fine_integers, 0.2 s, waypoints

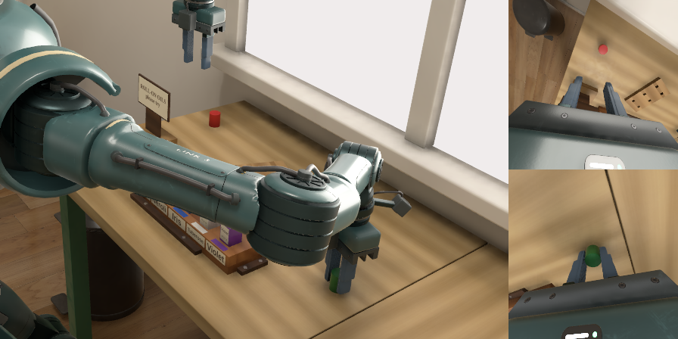R 441 -366 19, 0 0 -100, -19 -98 0, 25. L 566 229 166, 0 0 -100, 23 -97 0, 40. Base. Camera -242 -943 699, 57 66 -49, 79 -61 7
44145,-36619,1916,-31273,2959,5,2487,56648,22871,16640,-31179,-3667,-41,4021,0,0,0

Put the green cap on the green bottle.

43842,-34878,4116,-31408,199,2,0,56633,22878,16630,-31180,-3668,-41,4021,-17,5,0
